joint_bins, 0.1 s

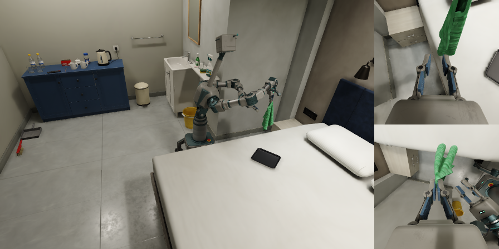R joints 141 38 -105 76 109 -90 110, 643 -250 970, 21 6 -97, -94 -27 -22, 2. L joints 114 -7 -90 95 46 -89 91, 546 -196 846, 75 -16 -64, -22 -98 -1, 27. Torso joints 133. Base. Camera -490 -1933 1956, 15 81 -57, 98 -17 0

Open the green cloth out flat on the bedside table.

129 128 127 130 126 129 137 0 128 128 128 128 128 128 128 72 128 128 128 128
